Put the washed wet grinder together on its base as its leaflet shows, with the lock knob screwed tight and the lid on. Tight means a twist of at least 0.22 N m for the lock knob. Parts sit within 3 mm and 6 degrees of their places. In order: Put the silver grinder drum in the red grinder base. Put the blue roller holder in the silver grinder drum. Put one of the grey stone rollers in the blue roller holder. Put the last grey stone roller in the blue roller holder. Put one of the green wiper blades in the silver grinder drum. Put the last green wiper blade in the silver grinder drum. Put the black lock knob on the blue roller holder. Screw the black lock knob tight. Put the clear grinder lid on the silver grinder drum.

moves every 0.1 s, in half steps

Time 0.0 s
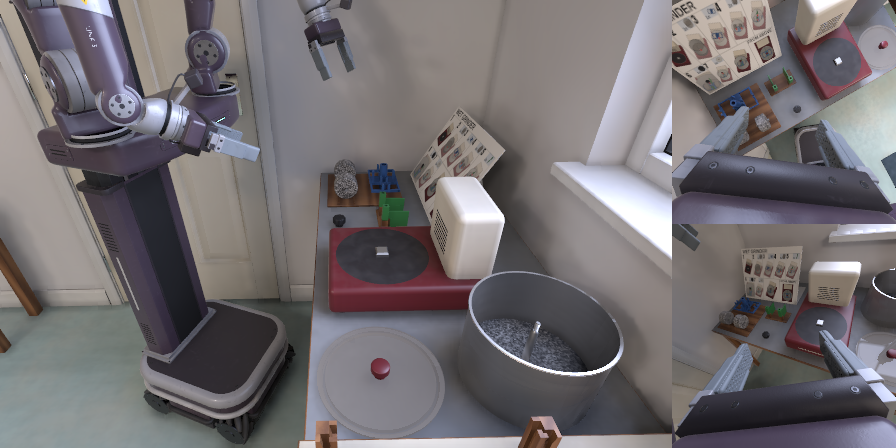C532 R452571434574551544550502413094e398475418 L501554520536590476438504422094e427457525

R498498500 L498498500
B503499500
B510498500
R502500498 B520496501
B531494501
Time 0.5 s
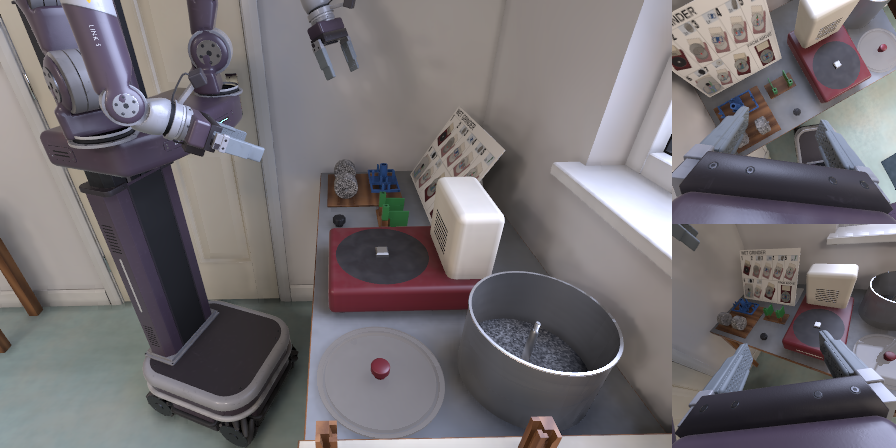C532 R456570432574550544550502414094e401475416 L505554518536590476438504422094e431457522

B541491502
B549490502
B555489502
B560488502
L500500500 B564486503
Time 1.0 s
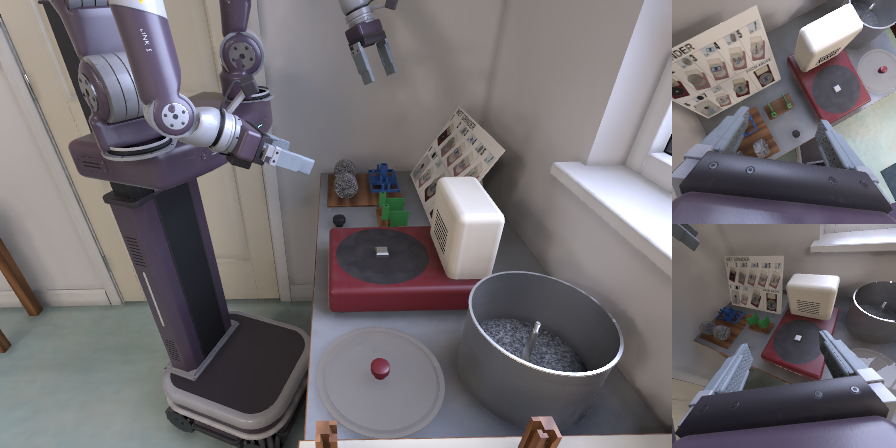C532 R482571416574550545551502414094e425475402 L530554502536590477438504421094e454457508

B566486503
B567486502
B565487502
B562487503
R495498503 B557488503
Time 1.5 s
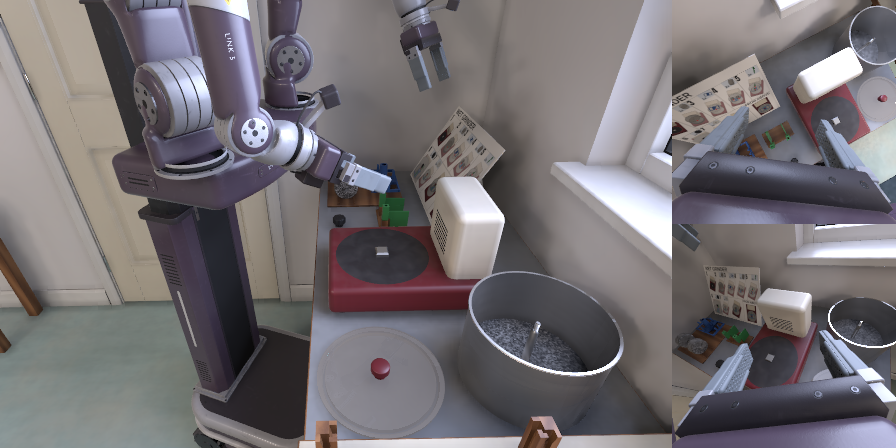C532 R511571399573551546552502414094e456475383 L558554486536591477439504421094e484457489

B550490502
B543491501
B535493501
B525495501
B514497501
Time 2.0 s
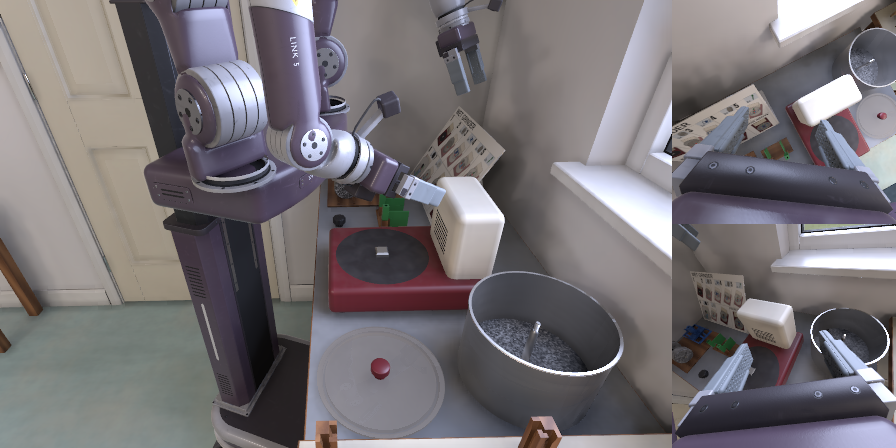C532 R530571388573551546552502415094e475475371 L576554475536591477439504421094e502457478

hold
hold
hold
hold
hold
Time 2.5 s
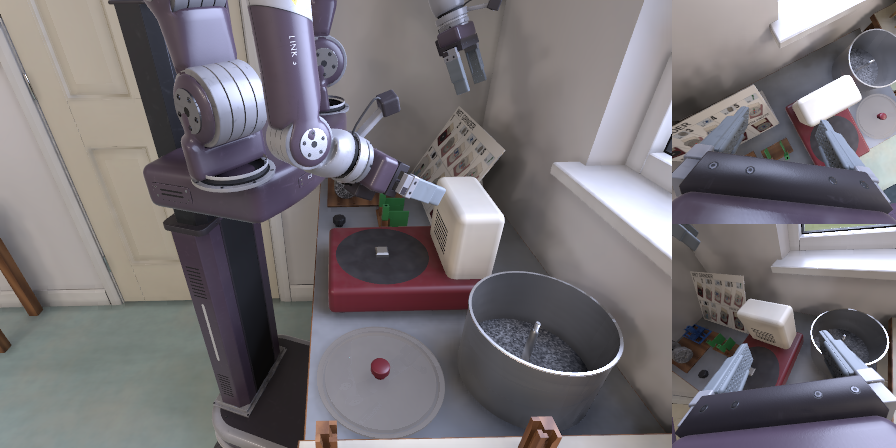C532 R530571388573551546552502415094e476475371 L577554475536590477440504420094e503457477

hold
hold
hold
R510520467507522518460e519498485 L513506484506520499460
R524542435516544535460e535500476 L533514465511540498460e530498501
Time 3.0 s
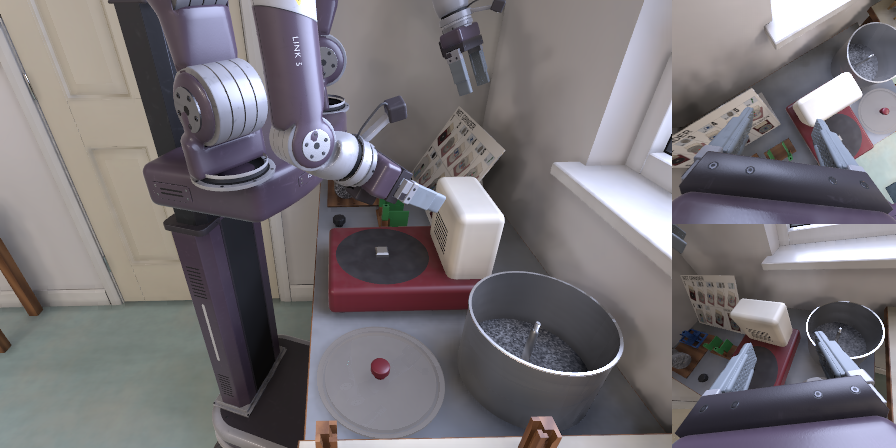C532 R532574383573555540543509410068e477475369 L579555473534591477432507427067e505457478

R530550422521554540460e532502479 L540518457513546498460
R527548419519558540476e526504489 L541520455512548500476
R522542423520560536500e526502489 L537520454511548498500
R518540426518562534500e531504487 L531522455511548496500e531508496
R518536426519562530500e530506491 L527522454511548496500
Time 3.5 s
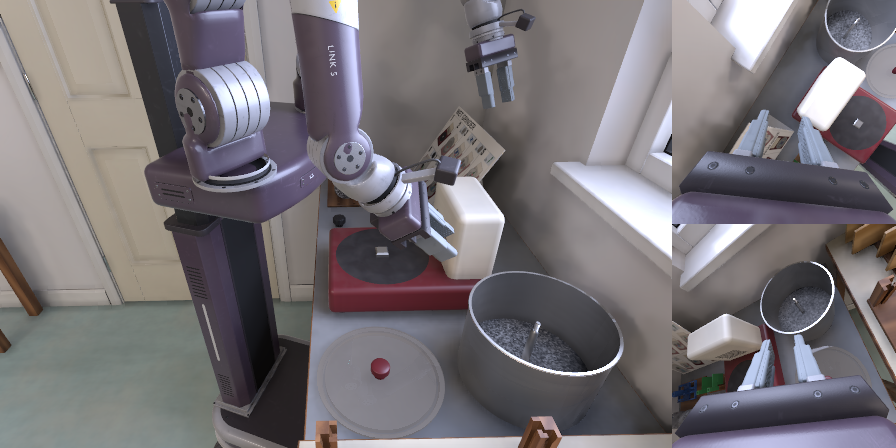C532 R539586363566574515485533407030e486476364 L589561460525593474408514464030e520462476

R515534428519564528500e528506493 L527524450511548498500
R515530430518566526500 L526528448511548498500
R514528433518568524500 L522530447511548496500
R513526439519568520500 L520532447509548496500
R512524443518568515500 L516532446509548496500
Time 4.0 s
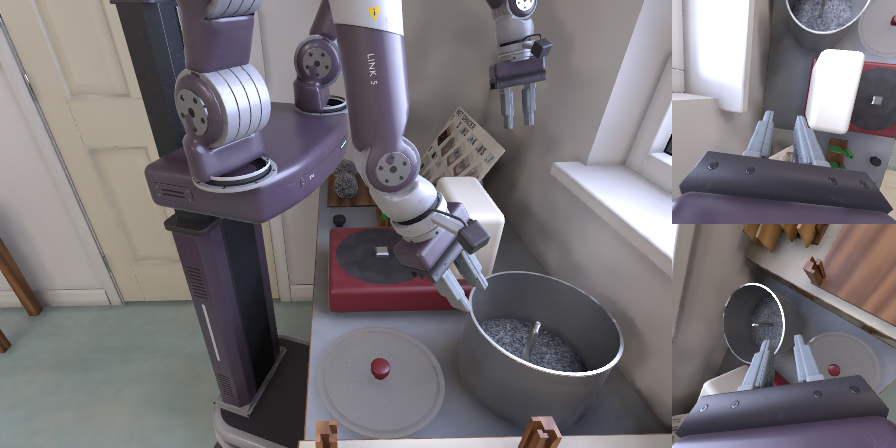C532 R543594345551586494429538440030e494479361 L596570446514596475402517509030e533469469

R512522447518568515500 L514534444509548496500
R513522452518568513500 L512534443509548496500
R514522458516570511500 L508536443509548496500
R515518462515566509500 L504536444509546496500
R511512474513552506500e487540518 L502530456507536497500e514518478
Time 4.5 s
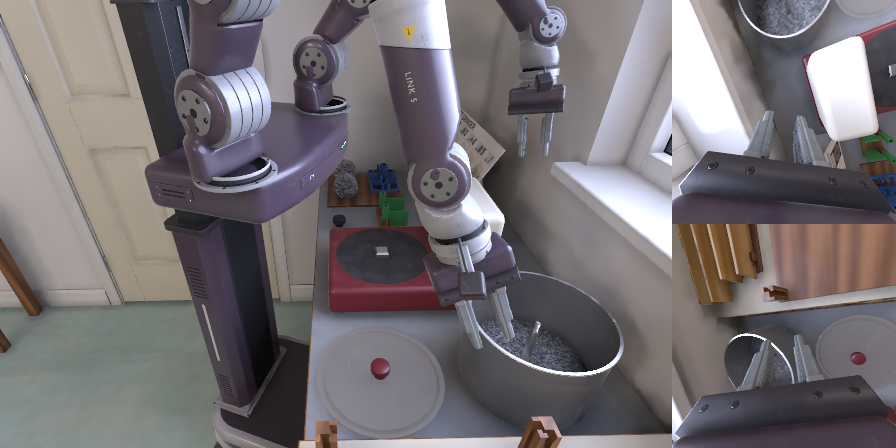C532 R547601333533592482406534499030e501484360 L598580431507598479416517551030e542477460

R507506485509540504500e471544525 L499522469504528499500e511514484
R503504492508532501500e478536518 L496518477504522499500e510512492
R504504489506530503500e497526506 L498516475504520499500e506510491
R510510488509538504500e510528500 L498524467504526499500e508514489
R519514485514554503500 L498536453507538497500e517534464
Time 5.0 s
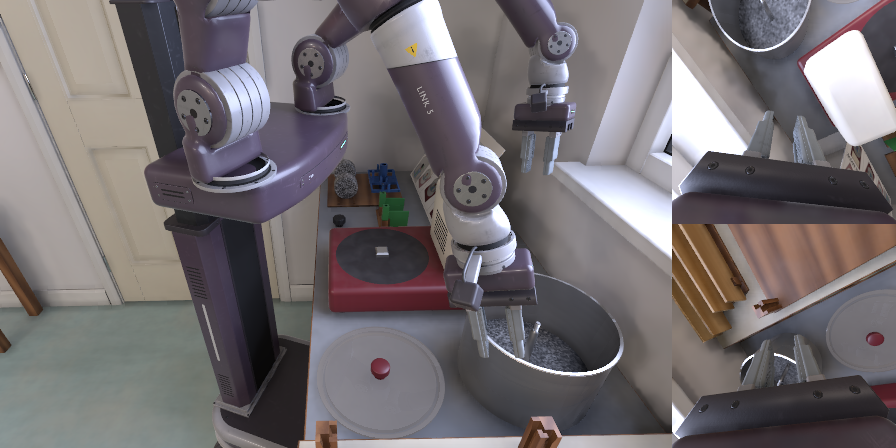C532 R549603331525595479409530529030e498493363 L598585425504598482428516568030e546483454

R523518488516564503500 L494544446509546497500
R525518494516568503500 L490544443509548497500
R528516501516570503500 L485542447509546496500
R530516505516568503500 L481544448509546496500
R535518510516568501500 L479546449509548497500
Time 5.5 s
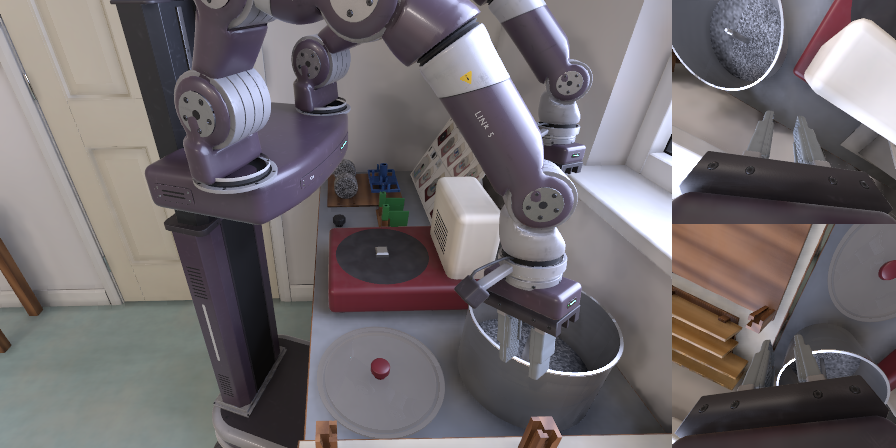C532 R558608329508598483449518584030e508502362 L595599408500600491469509595030e549494442

R542518516516568501500 L478546451507546497500
R547518523516568501500 L476546451507546497500
R552516528518568499500 L474546453509546496500
R553518530518564499500 L471546456509544497500
R550522529516554499500 L471550460507540497500
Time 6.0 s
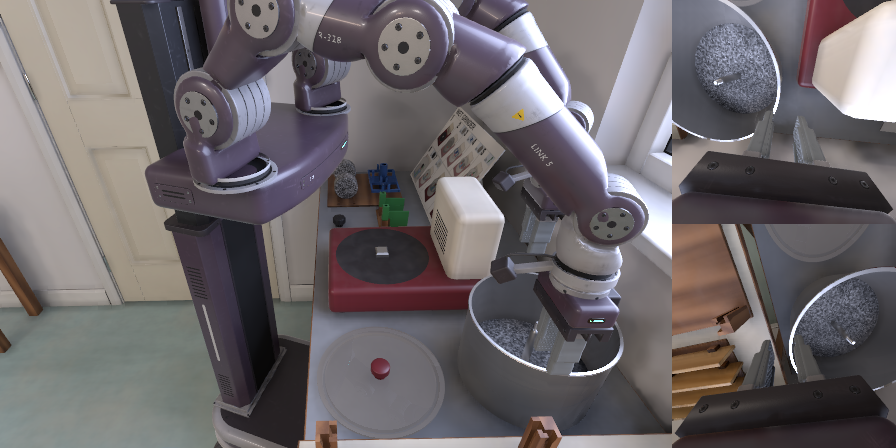C532 R572614335499600497508504600030e519514360 L589612395499600499511501599030e549506430

R537524521511538498500e531538496 L479544472504530499500
R516522511504518499500 L490532488
R503514505 L496516499
R498504502500500498500 L497506504
R498498502 L500498502498500498500
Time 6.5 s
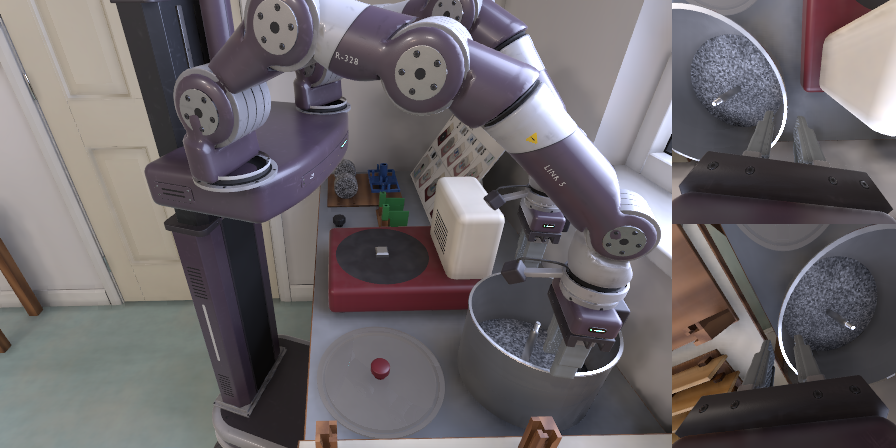C532 R575618337499600500521500598030e523520359 L587619393500600500521500598030e548512425

hold
hold
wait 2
R498496502 L497496504
hold
R498496502 L497496504
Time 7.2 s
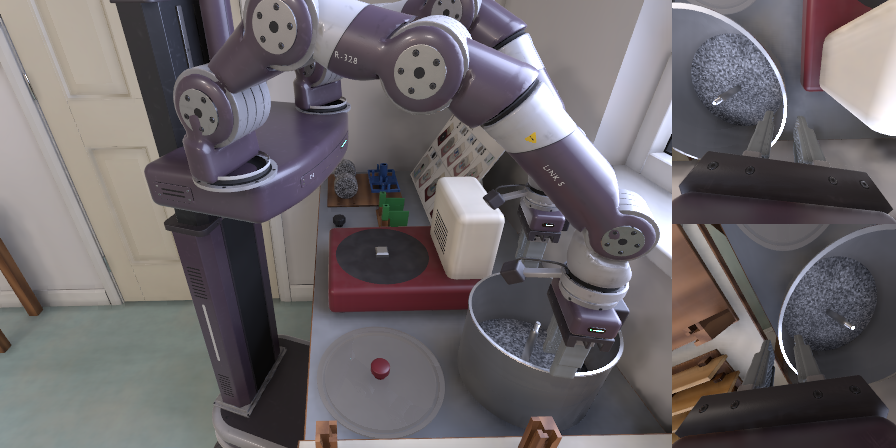C532 R575618337500600500521500598030e523520359 L587618393500600500521500598030e548511425

hold
hold
R500524498 L506526501
R503552494 L510556500
R503570494 L510576500
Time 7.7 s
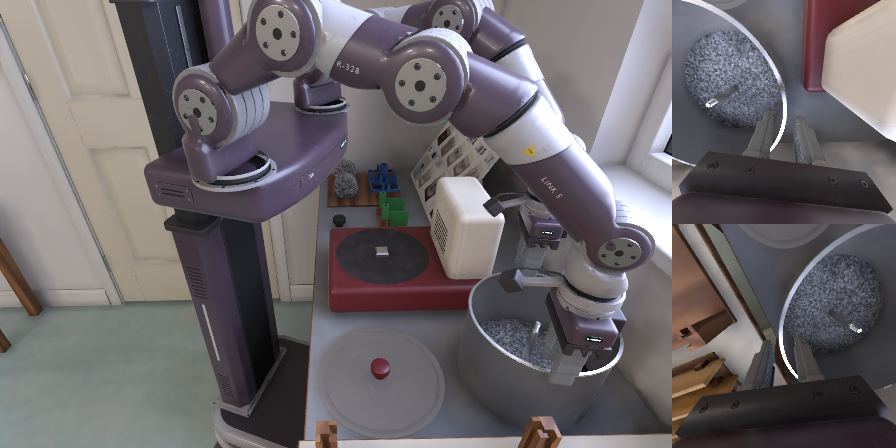C532 R575622337500600500521500598030e524525358 L588622393500600500521500598030e550517425

R500570498 L504578501
R498558502 L500564502
R498540502 L498546502
R497520504 L498524502
hold
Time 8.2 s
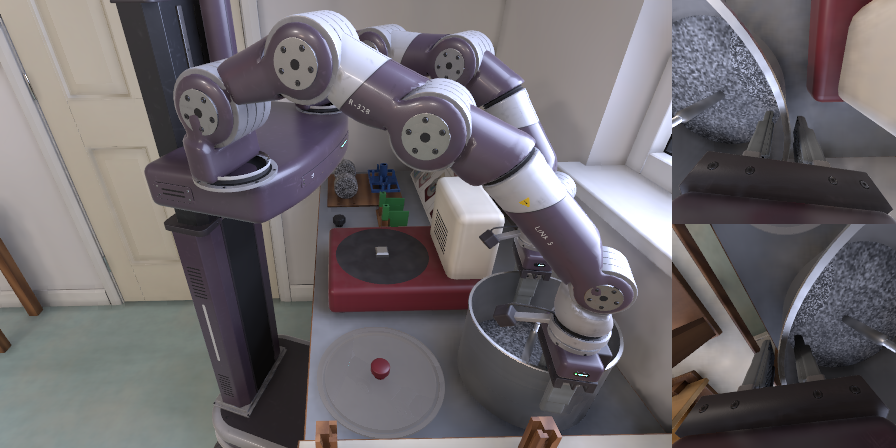C532 R576637336500600500521500598030e526536358 L589639393500600500521500598030e551530424

R498498502
R498498502500500500470 L500498502500500500470
R498498502
hold
hold
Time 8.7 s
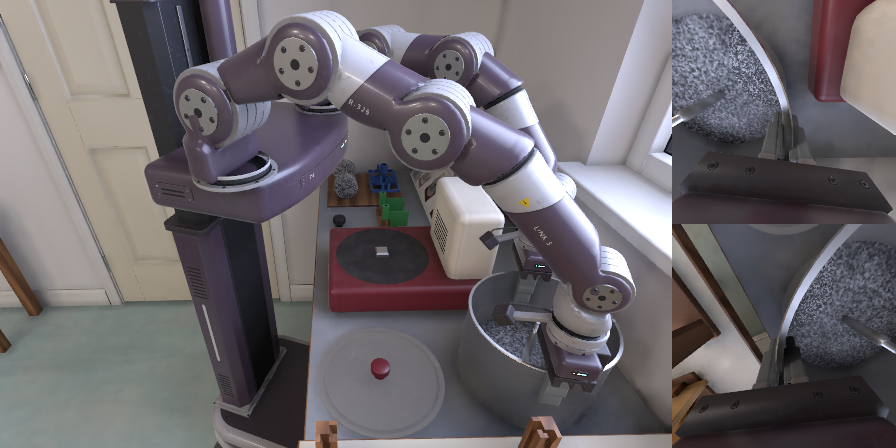C532 R576637336499600500522500598009e526536358 L589639392500600500520500598008e551531423

hold
hold
R498486500 L499488504
R498472500 L499474504
R498448500 L497450504
R500422498 L499424504
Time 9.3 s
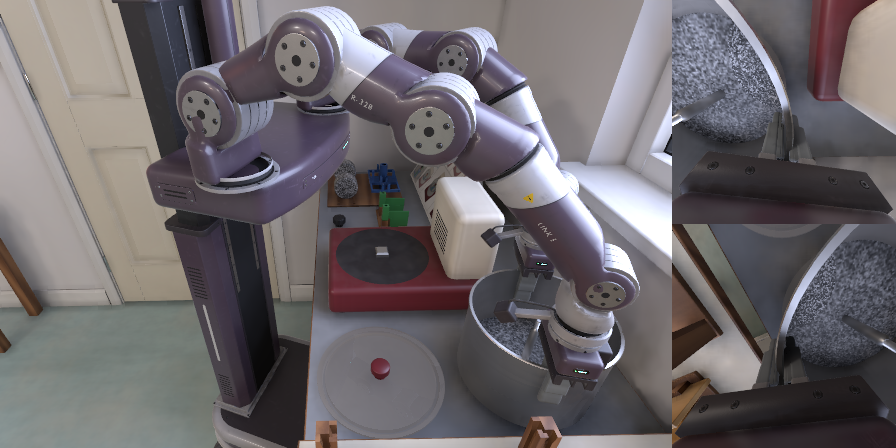C532 R576635336498600500522500597009e526533358 L589636392499600501519499598008e551527424

R498412500 L497414506
R496412501 L495414507
R489416506 L488418512
R477420512 L478422518
R462426521 L462430528
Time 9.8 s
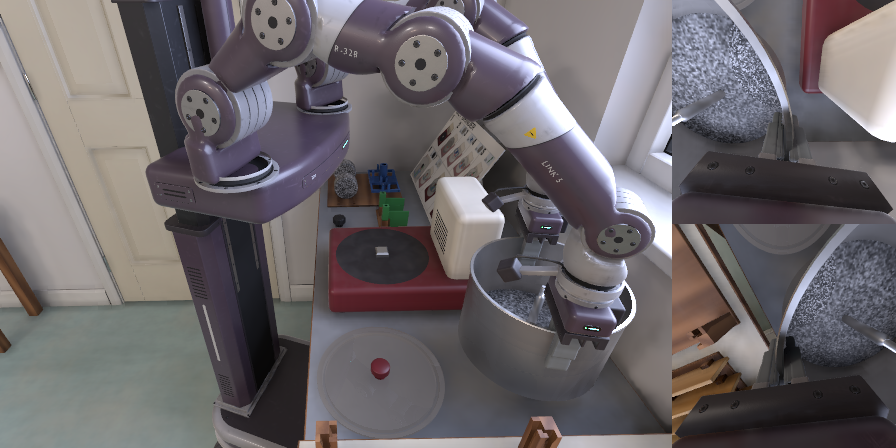C532 R573616338499600500522500598009e522516360 L586618394500600501519499598008e548509426

R457434525 L456436531
R469454517 L467456523
L488476510
hold
hold
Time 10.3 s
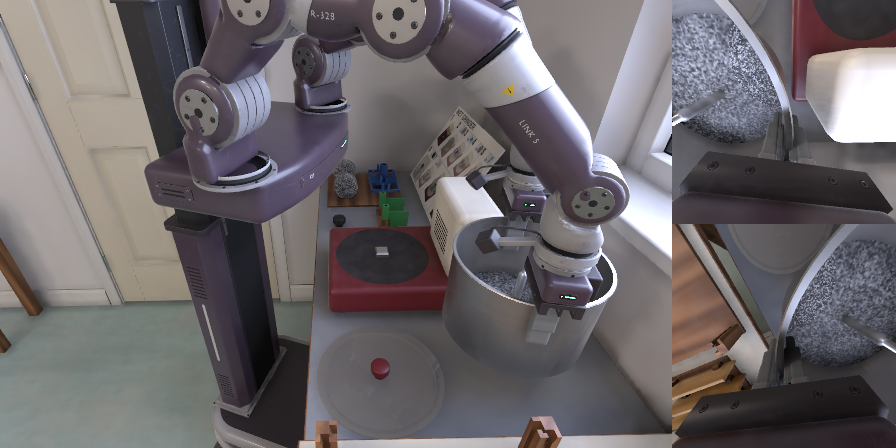C532 R567610342499600500522500598009e517507362 L579611398499600501519499598008e544501428

hold
R498480500 B493499500
B480497500
B466494499
B455492499
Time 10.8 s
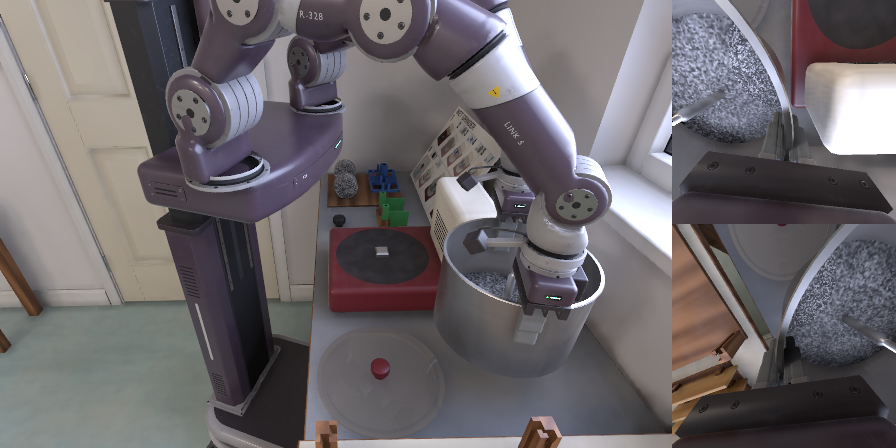C532 R563610343499600500522500598009e509507364 L575612398499600501519499598008e536500429

B447491499
B441490499
B439490499
L503488505 B442491499
B447491499
